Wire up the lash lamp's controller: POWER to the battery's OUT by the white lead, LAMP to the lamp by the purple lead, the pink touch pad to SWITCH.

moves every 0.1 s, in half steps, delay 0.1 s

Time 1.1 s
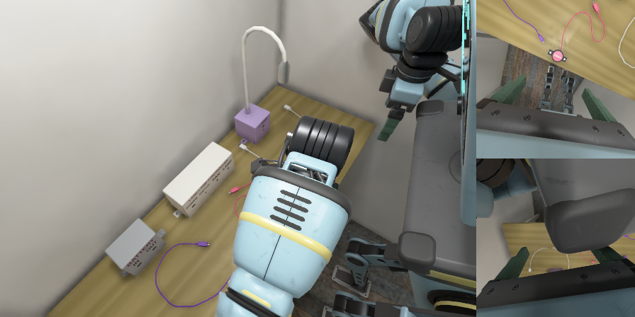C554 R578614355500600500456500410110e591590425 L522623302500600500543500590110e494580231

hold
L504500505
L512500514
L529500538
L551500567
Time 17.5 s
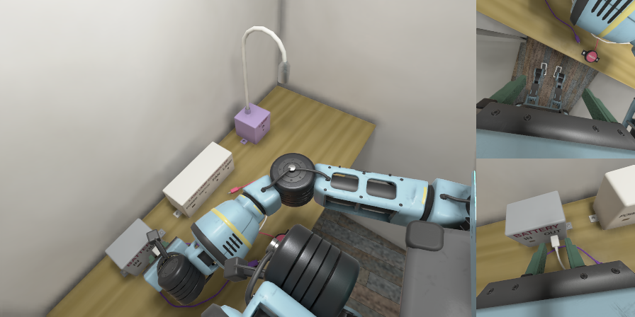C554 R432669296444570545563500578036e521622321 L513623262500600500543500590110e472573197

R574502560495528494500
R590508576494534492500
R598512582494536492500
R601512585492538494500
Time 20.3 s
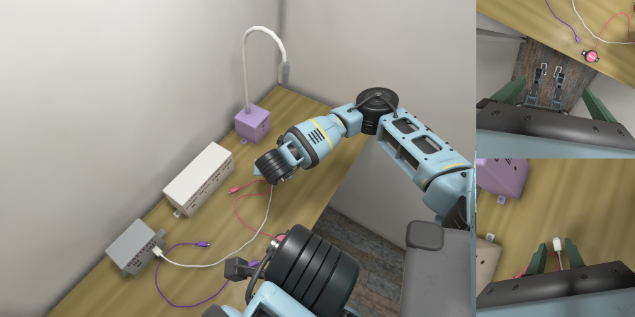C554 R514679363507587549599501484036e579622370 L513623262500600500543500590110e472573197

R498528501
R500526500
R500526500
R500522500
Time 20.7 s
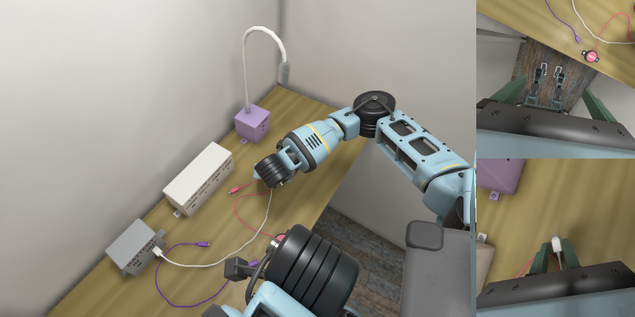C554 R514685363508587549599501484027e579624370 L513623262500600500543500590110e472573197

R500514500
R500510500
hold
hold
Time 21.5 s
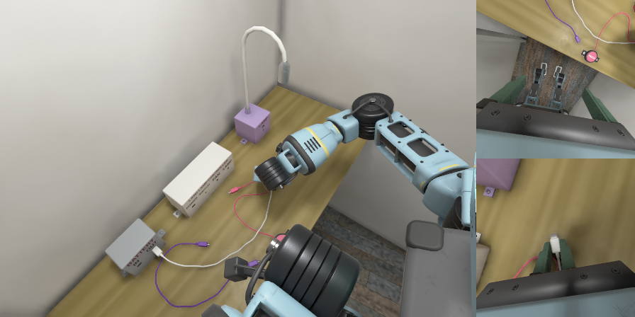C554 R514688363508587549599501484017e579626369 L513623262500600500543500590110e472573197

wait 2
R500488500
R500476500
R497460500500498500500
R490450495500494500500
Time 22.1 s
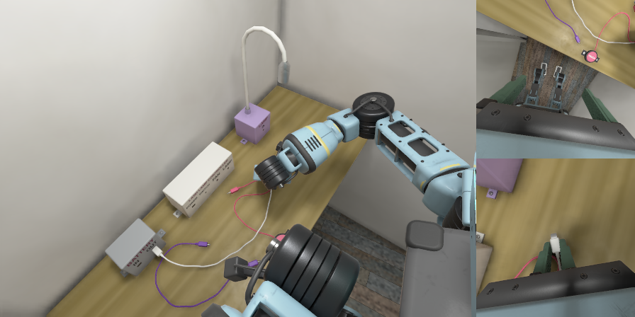C554 R514685363508587549599501484017e579625370 L513623262500600500543500590110e472573197

R472464479500484500500
R451484463500472500500e460492490
R426496447500458500500e445494484
R412500436500448500500e437498478
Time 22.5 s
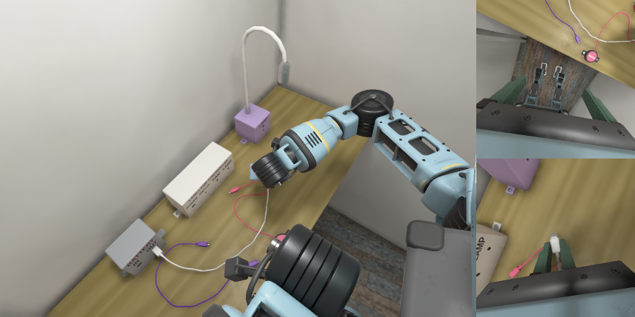C554 R508678359502587550600501496017e575622369 L513623262500600500543500590110e472573197

R405502431500444500500e437502475
R404500430498444501500e437500472
R402500428498444501500e440500469
R404500430498444501500e444500468
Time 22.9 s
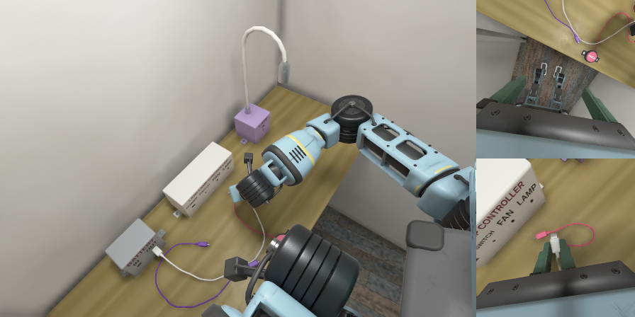C554 R488678345482587547593500536017e561622363 L513623262500600500543500590110e472573197

R405500431500444503500e446498467
R412502436501448502500
R426498450498460501500
R444500468498472501500
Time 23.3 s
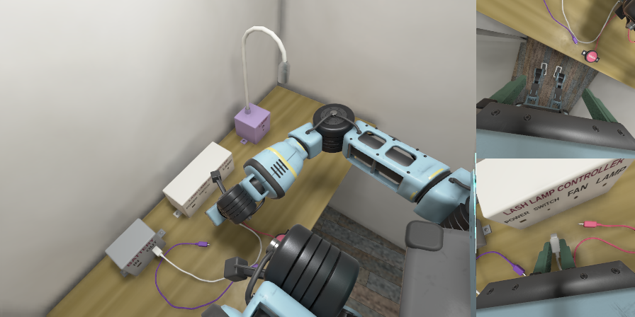C554 R467678330465587536571500570017e548622356 L513623262500600500543500590110e472573197

R464500491498484501500
R478500505
R488500510
R494502505
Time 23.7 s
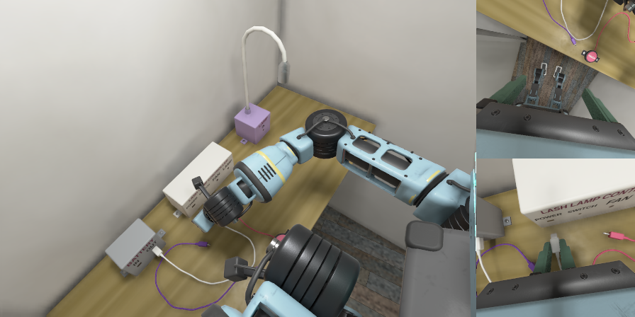C554 R458678326460587530561500579017e544622353 L513623262500600500543500590110e472573197

hold
R498500501
hold
hold
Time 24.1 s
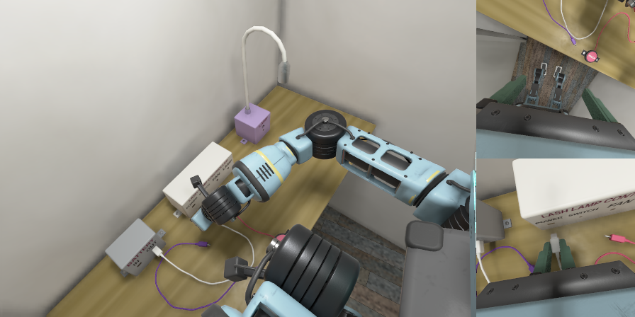C554 R457678327460587530561500579017e544622352 L513623262500600500543500590110e472573197

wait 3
R495498504
R490498506500498500500
R488498508
R486500509
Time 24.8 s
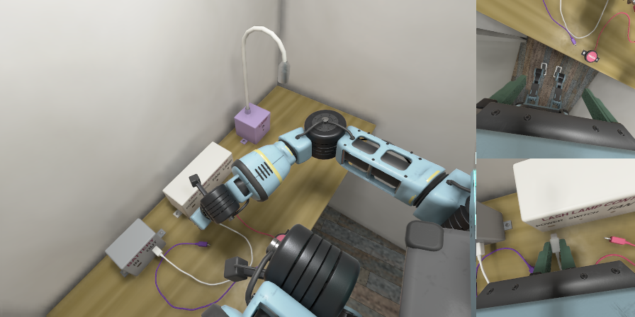C554 R456678328460587530561500579017e544622352 L513623262500600500543500590110e472573197

R488500510
R489502509
R491504508
R490504506
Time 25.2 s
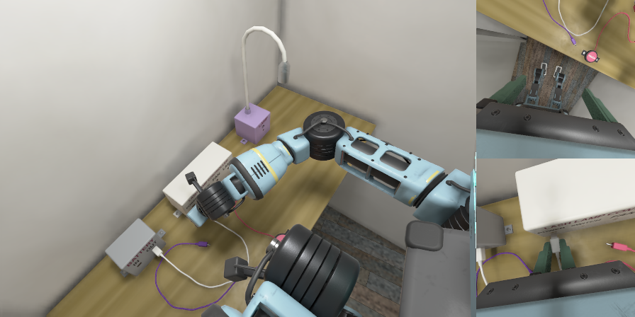C554 R453678330460587530561500580017e543622351 L513623262500600500543500590110e472573197

R488504510
R483502514501500502500
R477502519504500505500
R476500521505500506500
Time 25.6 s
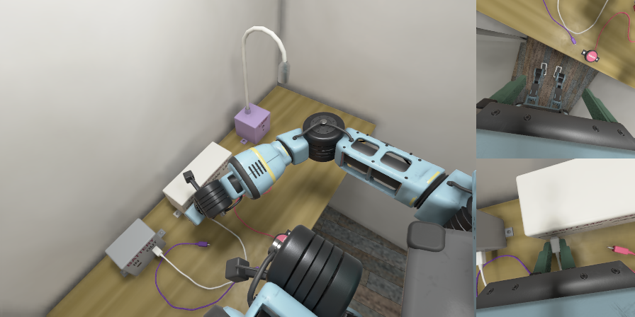C554 R452678331460587530560500580017e542622351 L513623262500600500543500590110e472573197

R479500518505500506500
hold
hold
R486500512501500504500
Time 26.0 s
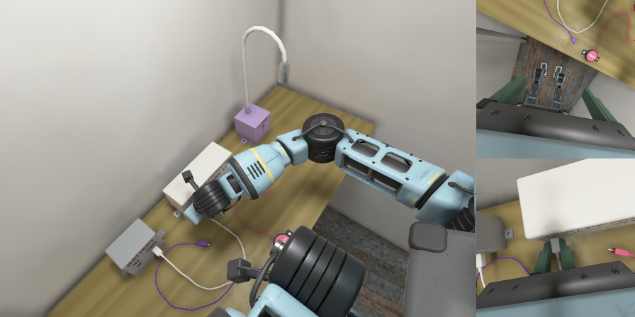C554 R451678331460587531561500580017e541622350 L514623262500600500543500590110e472573197

R494500505500500503500
R498500501500500500500
R502500499
R503500497
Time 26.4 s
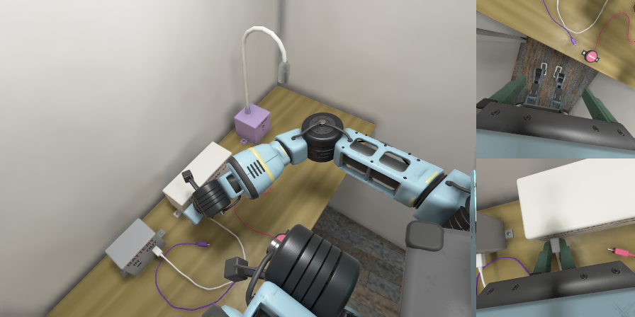C554 R451678331461587530561500580017e542622351 L513623262500600500543500590110e472573197

hold
hold
R500500500500500500500
hold
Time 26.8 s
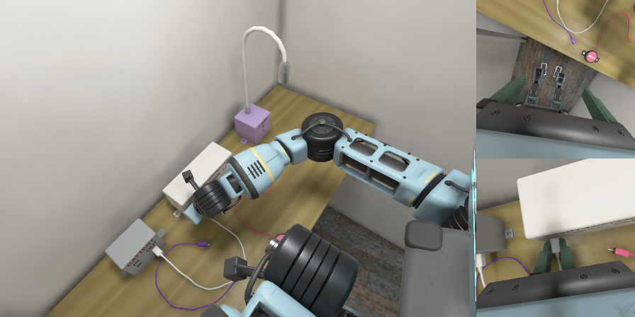C554 R451678331460586531561500580017e542622351 L513623262500600500543500590110e472573197

hold
hold
R502500499500500500519
hold
hold
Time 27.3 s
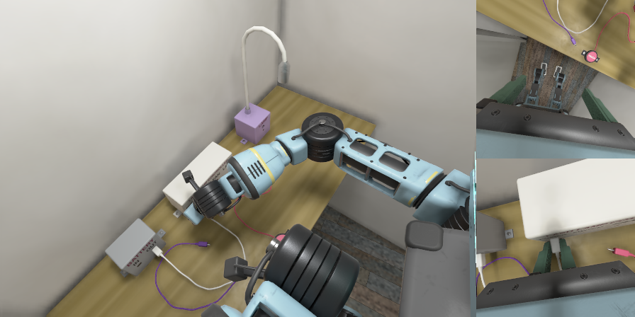C554 R451678331460586531561500580025e542623351 L513623262500600500543500590110e472573197

hold
R502494499
R508484494499500498500
R515472487
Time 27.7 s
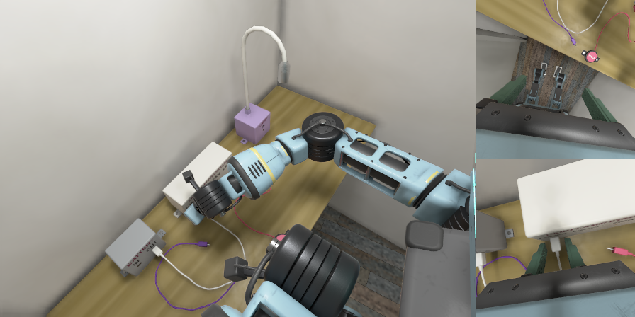C554 R452677331460587531561500580036e542622351 L513623262500600500543500590110e472573197

R520460480497498497500
R521462472491490489496
R513486460484476475500
R504510446478462458500
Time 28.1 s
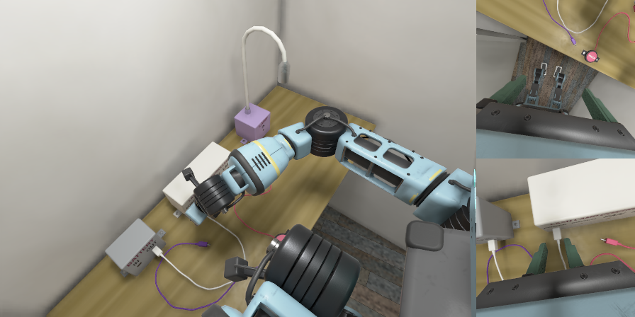C554 R456670326464590524556500583032e543619352 L513623262500600500543500590110e472573197

R501522439476454447500
R500524435476452444500
R501522442482456447500
R500520450488462452500
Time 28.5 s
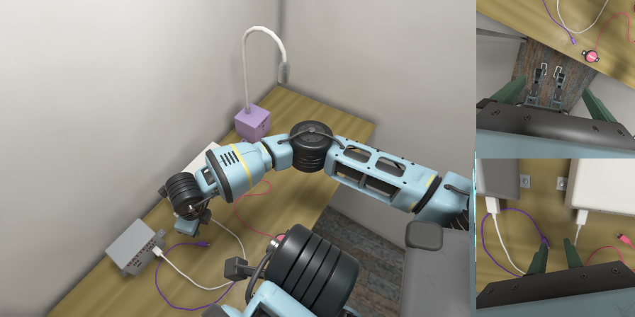C554 R456674313498600501525500597032e532619341 L513623262500600500543500590110e472573197

R502518465494472465500
R502518480497484481500
R502516496499494493500
R500514500
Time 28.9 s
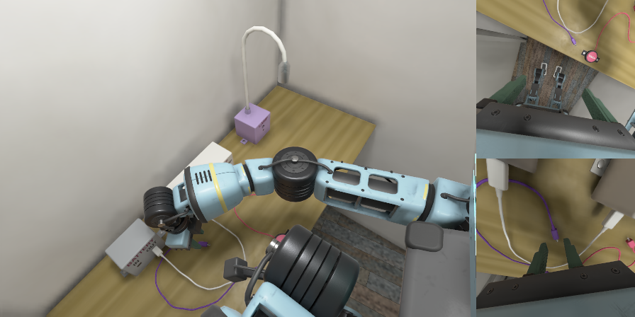C554 R457678306520598498508500600032e522620323 L513623262500600500543500590110e472573197

R498508501
hold
hold
hold
hold
